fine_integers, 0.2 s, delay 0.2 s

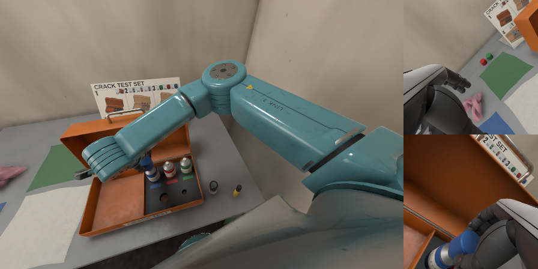R 429 43 982, 0 0 -100, 94 -35 0, 34, tips 15 21 124, 21 69 125, 4 71 125. L 426 583 1193, 0 0 -100, -97 26 0, 96, tips 15 12 123, 21 -106 124, 4 -106 125. Base. Head -26 49. Camera 124 -34 1406, 60 -29 -75, -43 -90 0
42937,4304,98231,25751,17949,-58,3399,1548,2105,12390,2121,6919,12498,425,7090,12494,42582,58311,119278,-19128,24918,61,9600,1517,1199,12309,2122,-10565,12424,408,-10619,12530,0,0,0,-4499,8483

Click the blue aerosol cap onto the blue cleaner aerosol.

42946,4316,97823,25774,17935,-1,1897,1804,5146,11421,2028,4965,11881,401,5964,12109,42551,58311,119281,-19130,24918,57,9600,1515,1199,12309,2122,-10565,12424,408,-10618,12530,-7,-5,0,-4491,8483
